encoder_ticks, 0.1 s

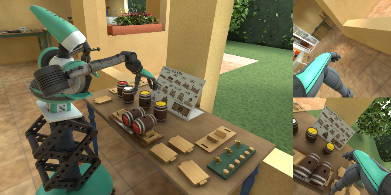R joints 73 137 -45 136 116 -57 9, 322 -403 306, 0 0 -100, 100 0 0, 96, tips 15 -12 123, 21 106 124, 4 106 125, -13 107 122, -28 104 102. L joints 2 72 23 116 38 -111 78, 410 534 196, -4 5 -100, -26 -97 -4, 96, tips 15 17 120, 21 -111 121, 4 -111 123, -12 -112 119, -28 -109 99. Torso joints 205. Base. Camera -247 -1112 712, 57 69 -44, 78 -63 2
2882,3606,1538,3594,3373,1404,2152,96,15,-12,123,21,106,124,4,106,125,-13,107,122,-28,104,102,2070,2870,2308,3370,2476,787,2939,96,15,17,120,21,-111,121,4,-111,123,-12,-112,119,-28,-109,99,205,0,0,2048

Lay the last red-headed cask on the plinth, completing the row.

2882,3606,1538,3593,3373,1404,2151,96,15,-12,123,21,106,124,4,106,125,-13,107,122,-28,104,102,2150,2897,2194,3339,2545,855,2954,96,15,18,120,21,-112,120,4,-112,122,-12,-113,118,-28,-110,98,205,0,0,2048
